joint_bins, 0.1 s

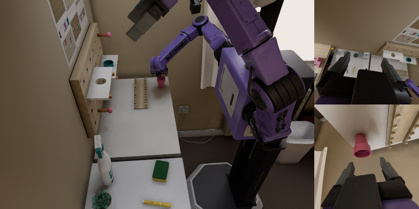R joints 132 80 23 116 -87 -114 -5, 383 -520 854, -9 -64 -76, 99 -14 0, 78. L joints 159 26 75 62 -29 -119 75, 490 184 1484, 71 0 -71, 0 -100 0, 94. Torso joints 725. Base. Camera 465 750 1723, -4 -74 -67, -100 6 -2

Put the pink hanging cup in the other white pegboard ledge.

128 128 128 128 129 128 128 211 128 128 128 128 128 128 128 255 128 128 128 128
